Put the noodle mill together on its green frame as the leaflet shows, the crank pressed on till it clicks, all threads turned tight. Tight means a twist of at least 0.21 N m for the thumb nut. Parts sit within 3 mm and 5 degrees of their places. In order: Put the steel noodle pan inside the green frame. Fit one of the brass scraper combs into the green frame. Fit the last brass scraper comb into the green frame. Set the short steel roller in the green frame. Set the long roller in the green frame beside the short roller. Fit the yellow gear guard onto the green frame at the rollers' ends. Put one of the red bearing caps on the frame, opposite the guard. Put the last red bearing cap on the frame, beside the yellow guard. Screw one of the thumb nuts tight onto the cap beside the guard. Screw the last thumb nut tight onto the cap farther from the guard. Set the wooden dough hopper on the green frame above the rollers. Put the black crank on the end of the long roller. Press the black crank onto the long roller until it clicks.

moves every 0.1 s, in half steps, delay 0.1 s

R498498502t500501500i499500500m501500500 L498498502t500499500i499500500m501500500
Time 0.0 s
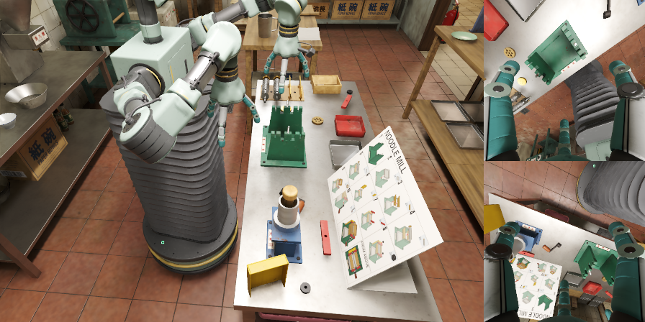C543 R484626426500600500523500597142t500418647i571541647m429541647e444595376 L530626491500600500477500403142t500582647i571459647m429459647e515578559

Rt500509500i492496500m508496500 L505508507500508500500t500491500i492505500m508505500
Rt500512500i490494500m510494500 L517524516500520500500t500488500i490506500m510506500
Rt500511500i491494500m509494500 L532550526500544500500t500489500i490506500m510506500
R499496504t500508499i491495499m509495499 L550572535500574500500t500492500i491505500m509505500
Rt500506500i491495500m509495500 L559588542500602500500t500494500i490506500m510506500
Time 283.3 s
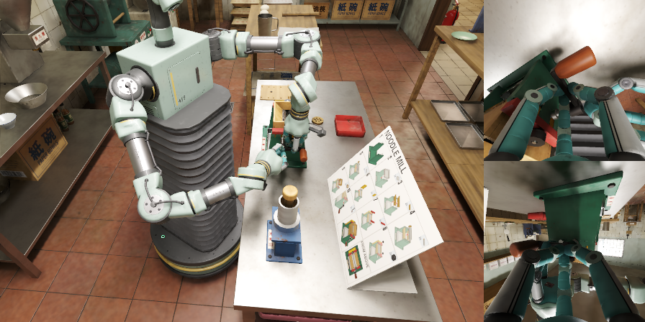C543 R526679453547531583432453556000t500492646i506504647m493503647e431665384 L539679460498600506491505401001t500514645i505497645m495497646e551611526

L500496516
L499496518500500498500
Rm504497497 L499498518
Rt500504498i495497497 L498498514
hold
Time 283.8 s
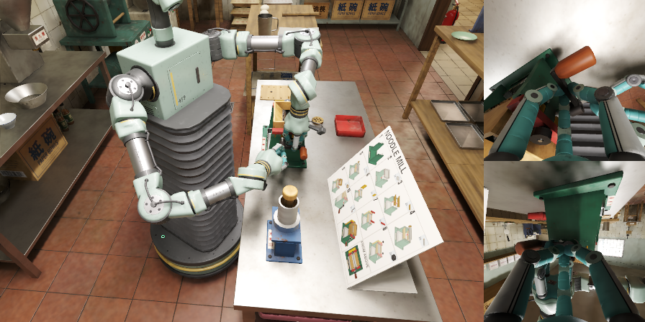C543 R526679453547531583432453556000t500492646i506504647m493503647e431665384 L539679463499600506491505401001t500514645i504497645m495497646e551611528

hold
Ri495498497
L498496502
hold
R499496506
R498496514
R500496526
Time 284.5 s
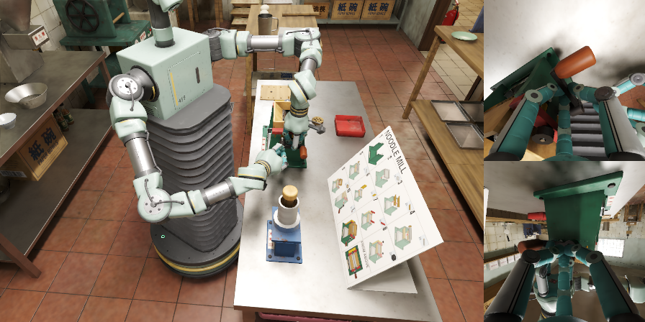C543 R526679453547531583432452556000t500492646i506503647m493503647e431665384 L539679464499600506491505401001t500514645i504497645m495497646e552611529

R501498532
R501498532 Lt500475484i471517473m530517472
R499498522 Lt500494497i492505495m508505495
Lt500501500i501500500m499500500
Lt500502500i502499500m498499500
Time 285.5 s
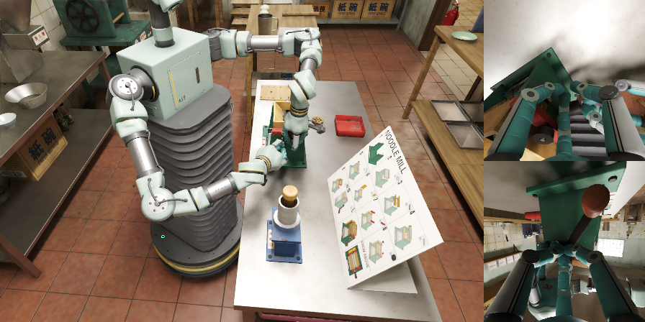C543 R527679459547531583432453556000t500492646i506504647m493503647e433665385 L539679464499600506491505401010t500519645i508495645m491495646e552611529

L498480502
L496464503i503499501
L492450501
L486440502
L476436504i501499500m499500500
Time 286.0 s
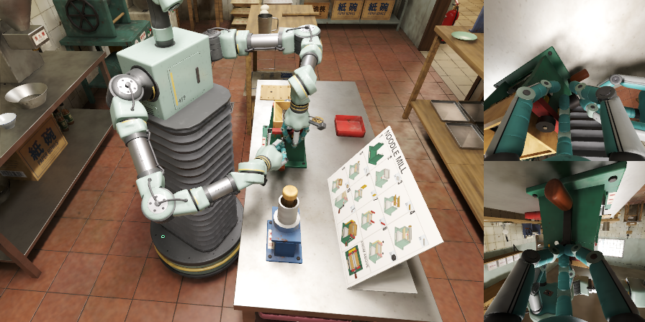C543 R527679459547531583432452556000t500492646i506504647m493503647e433665385 L539675464499600505491505401017t500517646i514492646m486492647e551608530

L470434502
L466440503
L470448502
L478466503
Rt500503498
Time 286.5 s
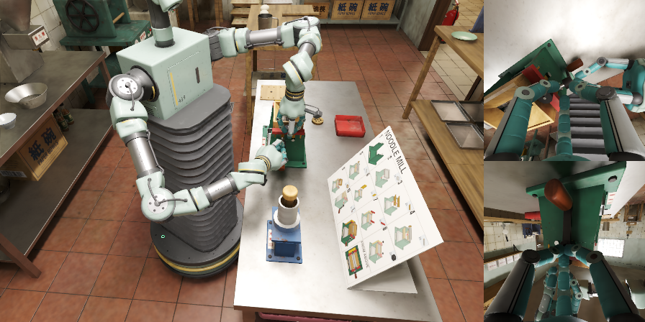C543 R527679459547531583432453556000t500492646i506504647m493503647e433665385 L534663464499600505491505401018t500517646i515491646m485492647e550601529

hold
hold
hold
R499496504
R499496508
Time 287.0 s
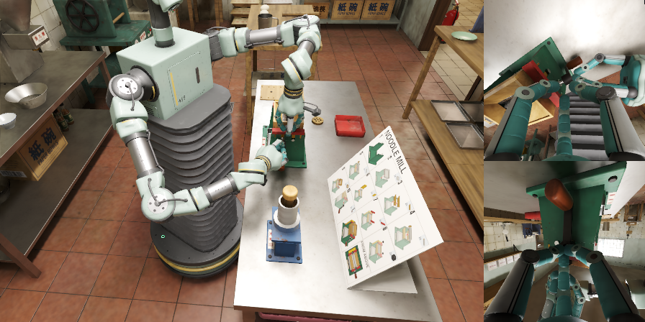C543 R527679459547531583432452556000t500492646i506503647m493503647e433665385 L533661464499600506491505401018t500517646i515491646m485492647e550600529

R498498512
R498498516
R498498516
R499498518
R499498520
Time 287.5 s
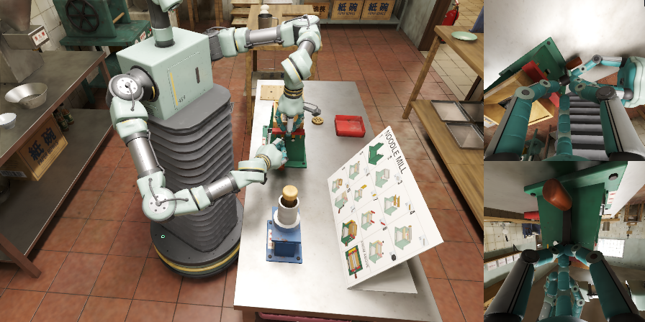C543 R527679460547531583432453556000t500492646i506503647m493503646e434666385 L533661464499600506491505401018t500517646i515491646m485492647e550600529

R499498520
R499498518
R499498522
R500498526
R500498530i496500498
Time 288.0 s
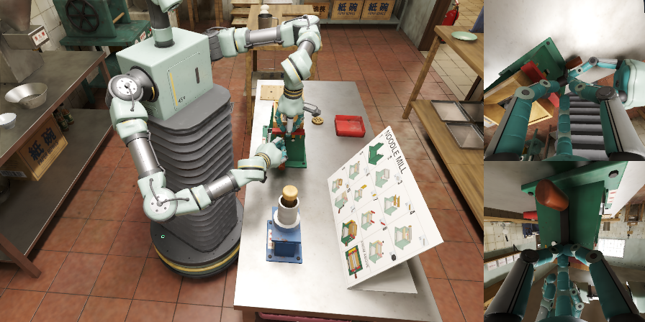C543 R527679462548531582433453557000t500491646i506501646m493501646e434666386 L533661463499600506491506401018t500517646i515491646m485492647e550600529

R503498532
R503498536502498500500i496502499
R504500540t500505498m504501499
R502500542t500505498
R503500546t500505498m503502500
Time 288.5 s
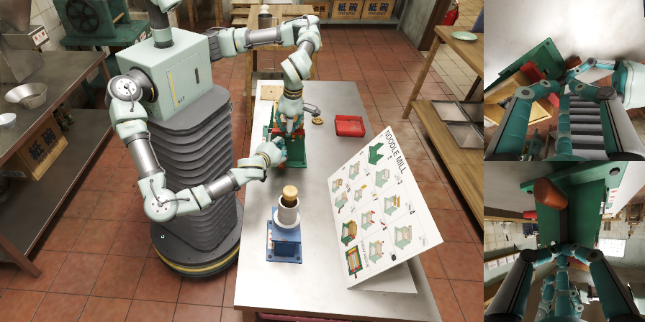C543 R527679463548531582433453557000t500489647i506499645m494499644e435666386 L532661463499600506491506401018t500517646i515491646m485492647e550600529

R501500550i496504500
R504500552e524502513
R504502556
R501500506500498500500t500506497i496507501m503505501e500504502
Rt500506497e499508506
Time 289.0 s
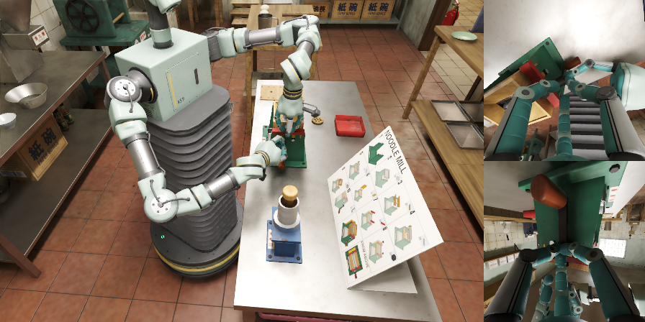C543 R527678464549531582433453558002t500487648i506496643m494496643e436665386 L532661463499600506491506401018t500517646i515491646m485492647e550600530

Ri497508502
R499498510m502504501
Ri497505501
hold
R500500512500496502500t500504498i498505501m501502501
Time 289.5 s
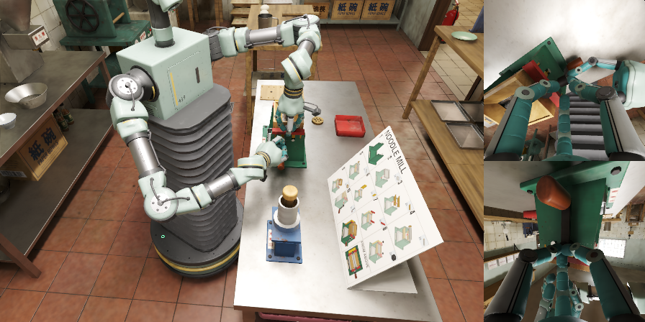C543 R527679463548531582433453557000t500488647i506499644m494499644e435666386 L533661464499600506491505401018t500517646i515491646m485492647e550600530

R501504504t500499499i504508502m496505502
R501506492503494504500t500487500i515514503m486511503
R502506490t500479500i522518503m479515503
Rt500482500i523516503m479514503
R500500498500498500500t500491500m483512502
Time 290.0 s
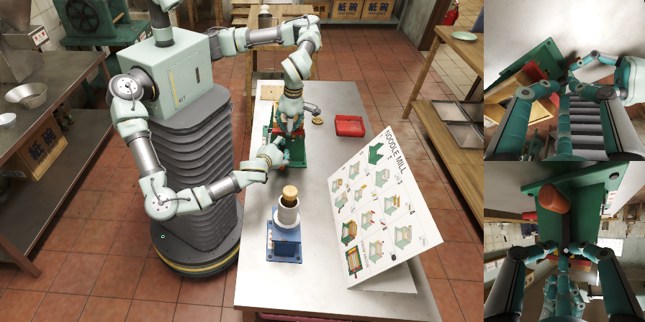C543 R527680461546531583432452555029t500473647i519512646m483507645e435666386 L533661464499600506491505401018t500517646i515491646m485492647e550600529

Rt500498500i505503500m491507501
Rt500501500i500499500m499501500
R498498502i498498500m502499500
R500498512i498498500m503498500
R500496526t500501500
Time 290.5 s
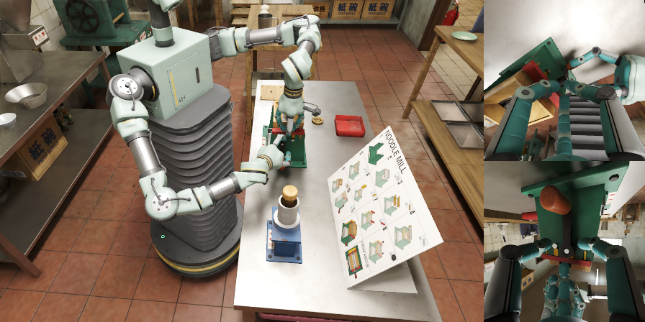C543 R528680461545531584432452555048t500469647i528517647m472516647e435666386 L533661464499600506491505401018t500517646i515491646m485492647e550600529

R500496538t500501500i499499500m502499500
R500496542t500501500i499499500
R501498532
Rt500501500i499499500m501500500
hold
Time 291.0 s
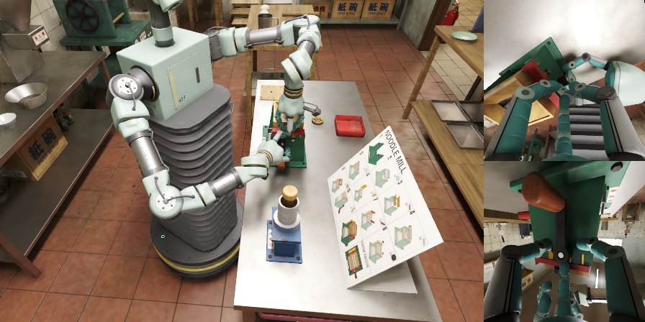C543 R528680467545531584432452555043t500470647i526515647m475514647e437667388 L533661464499600506491505401018t500517646i515491646m486491647e550600529

Rt500503500i497498500m503498500
Rt500511500i490494500m510494500
Rt500502499i497498499m503499499
Rt500509497i488493495m511494495
Rt500514493i482490490m518490490
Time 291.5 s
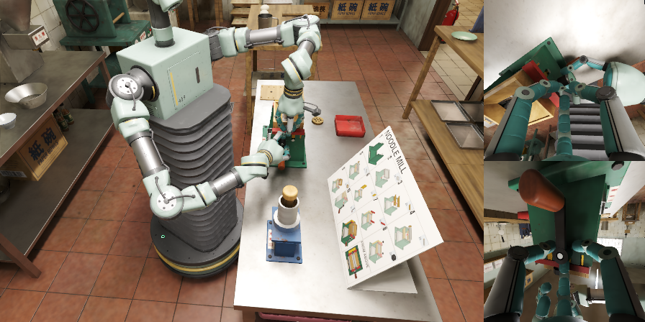C543 R528680468545531584432452555030t500477647i520511647m480511647e438667388 L533661464499600506491505401018t500517646i515491646m485492647e550600529

Rt500510497i489494495m512493495
R496498501t500510496i492495496m513492494
Rt500511495i490494495m516491492
Rt500514494i487492493m518490490
Rt500516492i485491491m520488488
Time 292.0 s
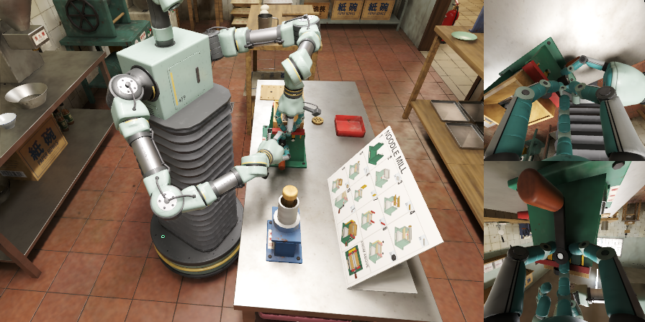C543 R528680468545530584432452555022t500479645i514508644m483510645e438667388 L533661464499600506491505401018t500517646i515491646m485492647e550600529

Rt500518491i483490489m523487486
Rt500518491i481489489
hold
R496498499m523487486
R495498497500502502500
R495498497501502504500
R497498494
R497498492501504504500
R497498490503504504500
R497498490503504504500
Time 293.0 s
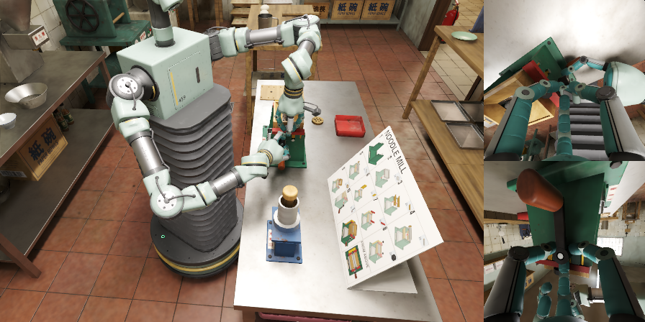C543 R528680468545531584432450554021t500480645i514508644m483509645e438667388 L533661464499600505491505401018t500517646i515491646m485492647e550600529

R496498488503504506500
hold
R496498488
hold
hold
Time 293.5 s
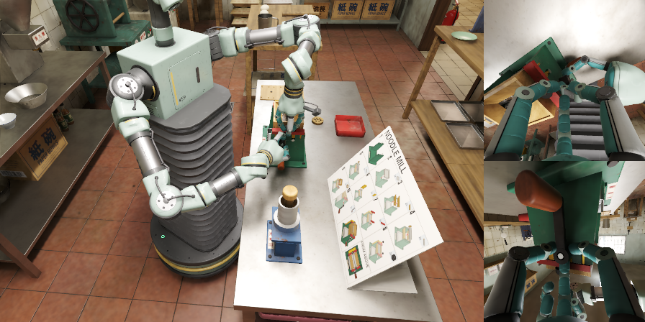C543 R528680467545530584435447554021t500480645i514508644m483510645e438667388 L533661464499600505491505401018t500517646i515491646m485492647e550600529

R497498494t500510495i489494494m513492493 Lt500508500i507496500m493496500
R495498497t500501500i499499500m501499500 Lt500513500i511494500m489493500
R496498499t500499500i501501500m499501500 Lm490494500
Rt500498500i502501500m498501500
Rt500497499i503501499m498501499
Rt500494500i507504501m495503500
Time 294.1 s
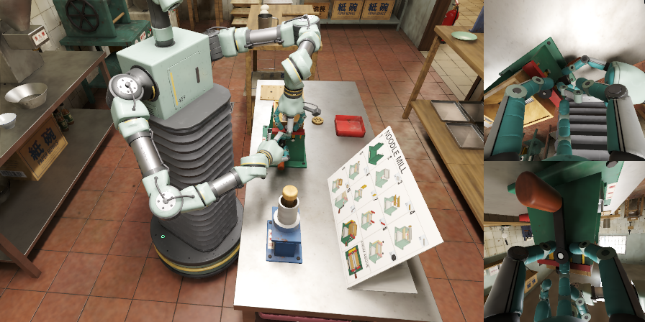C543 R528680467546530584435447555025t500478646i515509645m481511646e437667388 L533661464499600505491505401041t500529646i524486646m476486647e550600529

R498496500t500493500i508505501m494503500
Rt500495501i507504502
Rm497501501
R498496498i503502501 L496496503
R490490485 L485484506
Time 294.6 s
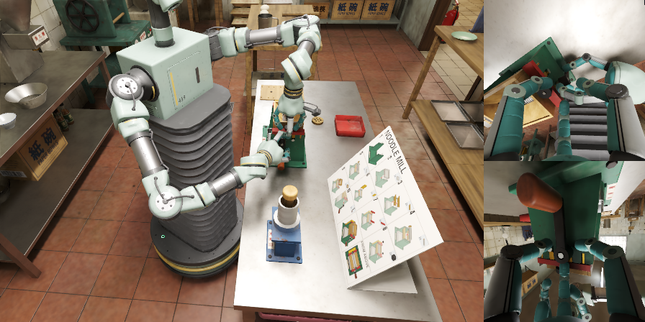C543 R528680467546531583435447555043t500470646i524514646m474515646e437667388 L533661464499600506491505401044t500530646i526485647m474485647e550600529

R479484471 L473468510
R469474454 L462454514
R462464447 L456448515
R454452438 L454448515
R450444437 L458454514
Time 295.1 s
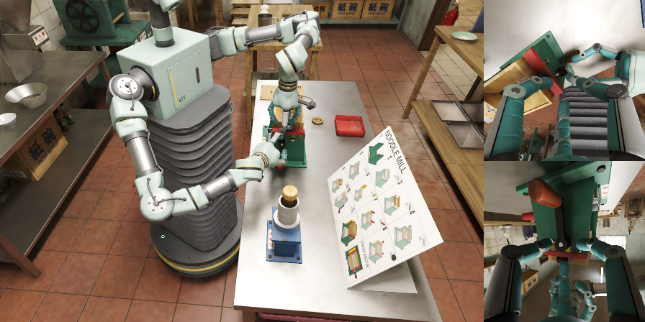C543 R524676460546531583436447555044t500470647i526515646m474515647e433665384 L527655466499600505491505401044t500530646i526485647m474485647e549596530

R453444440 L469466511
R460450451
R473466470
hold
R493492497
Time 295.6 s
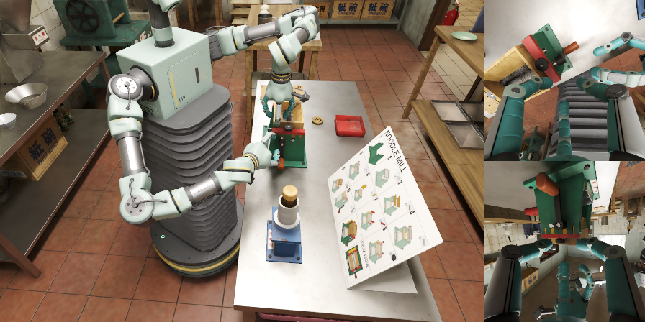C543 R516668450546531583436447555044t500470647i526515646m474515647e423659377 L523650467499600505491505401044t500530646i526485647m474485647e548593530

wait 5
R498498500 L498498500
hold
hold
hold
hold
R482492499t500494500i505503500m495503500 L483488509t500506500i505497500m495497500
R465484493 L468476517
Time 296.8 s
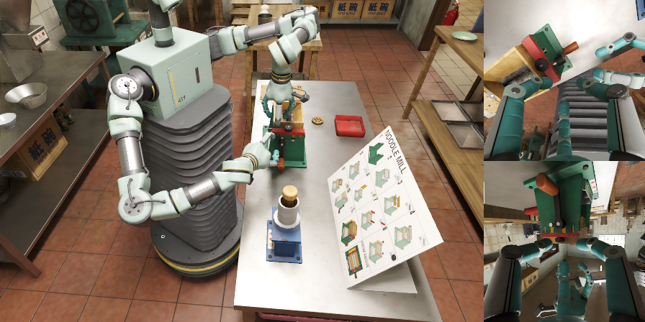C543 R516667449546531583435447555044t500470647i526515646m474515647e422658377 L523650467499600506491505401044t500530646i526485647m474485647e548593530

R446476488 L451462524
R433472486 L440456529
R427470485 L436452530m499499500
R427470485 L436452530
R435472485 L441456527
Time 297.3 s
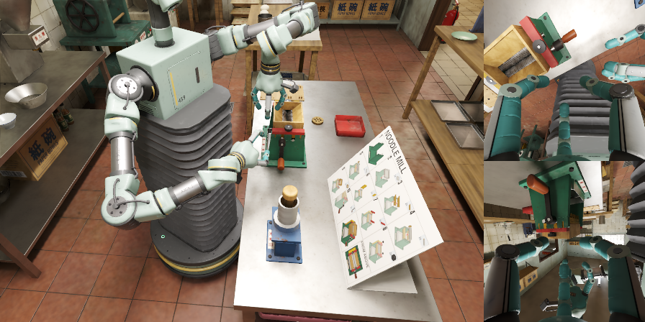C543 R505663446546531583436447555055t500464647i531518646m469518647e414656374 L513643471499600505491505401055t500536646i531482647m469482647e547589530

R446476488 L451462524
R463484493 L468474517
L481486511
hold
hold
